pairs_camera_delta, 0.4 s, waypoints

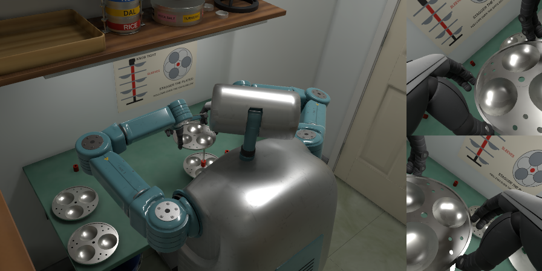R 23 -35 1391, -18 83 53, -59 -53 61, 58, tips 10 9 124, 20 84 125, 4 80 125. L -100 11 1321, 7 74 67, 50 56 -66, 69, tips 10 -4 124, 20 -89 125, 4 -86 125. Base. Camera 1042, 6 -78 -62

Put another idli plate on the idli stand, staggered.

R: position x=-1 y=+1 z=-2 rotation rx=+0.0 ry=-0.2 rz=+0.1 grip=+1 thumb thumb_x=+5 thumb_y=+4 thumb_z=+1 index index_x=+0 index_y=-4 index_z=+0 middle middle_x=+0 middle_y=-1 middle_z=+0 | L: position x=+2 y=-1 z=-1 rotation rx=+0.2 ry=+0.0 rz=-0.2 grip=-2 thumb thumb_x=+5 thumb_y=-2 thumb_z=+1 index index_x=+0 index_y=+0 index_z=+0 middle middle_x=+0 middle_y=+1 middle_z=+0 | base forward=-103 left=-25 turn_left=+0.0
